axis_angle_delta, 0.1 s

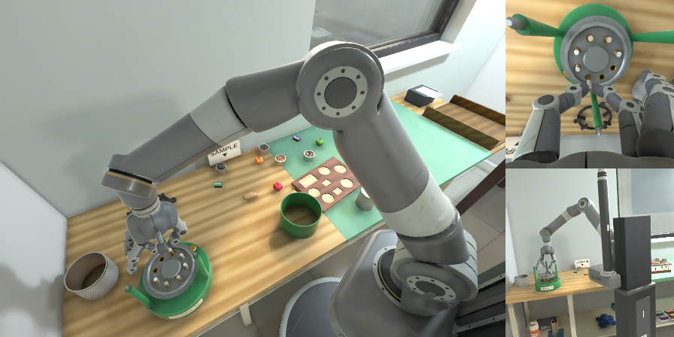R 576 313 166, 3 5 -100, 35 94 6, 2, tips 0 -13 175, 30 95 176, 0 12 177, -30 95 176. Camera 184 353 767, 48 -50 -72, -74 -67 -4

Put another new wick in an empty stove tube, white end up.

position: 0.0 -0.1 -1.1; gripper: 0.0; thumb: 0.0 2.5 -1.3; index: 0.0 0.0 0.0; middle: 0.0 -3.9 -2.4; ring: 0.0 0.0 0.0
